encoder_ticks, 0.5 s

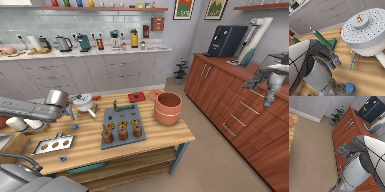R joints 66 76 -29 109 -103 94 -136, 567 -290 373, 0 0 -100, 100 0 0, 104, tips 9 -10 133, 25 112 135, 7 113 135, -11 113 131. L joints -2 117 -41 132 41 -60 134, 399 614 110, 1 0 -100, -33 -95 0, 45, tips 14 -20 134, 26 -81 136, 6 -82 135, -11 -44 71. Torso joints 678. Base. Head 18 38. Camera 136 27 609, 75 24 -62, 31 -95 0
2802,2918,1721,3289,875,3114,495,104,9,-10,133,25,112,135,7,113,135,-11,113,131,2022,3374,1584,3547,2515,1366,3571,45,14,-20,134,26,-81,136,6,-82,135,-11,-44,71,678,0,0,2048,2252,2481

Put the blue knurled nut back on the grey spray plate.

2802,2918,1721,3289,875,3114,495,104,9,-10,133,25,112,135,7,113,135,-11,113,131,2008,3240,1595,3528,2492,1228,3622,45,13,-20,134,26,-81,135,6,-82,135,-11,-44,71,678,0,0,2048,2252,2481
